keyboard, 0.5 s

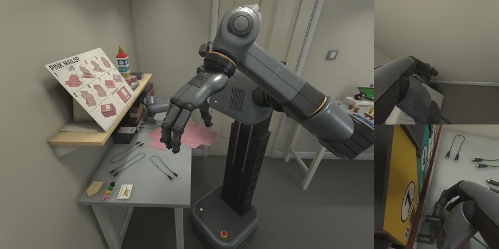R -332 719 1309, -45 89 -8, 24 20 95, 0, tips 16 35 107, 25 56 110, 6 45 64, -14 43 57. L 4 219 344, 0 100 0, 79 0 61, 96, tips 17 13 122, 29 -106 123, 6 -107 125, -18 -107 121. Base. Camera 743, 0 51 86, 100 0 0

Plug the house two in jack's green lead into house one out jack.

R> a10 r1 s4 j2 thumb -1 0 0 index 0 -1 -1 L> d1 B 0 0 -0.1
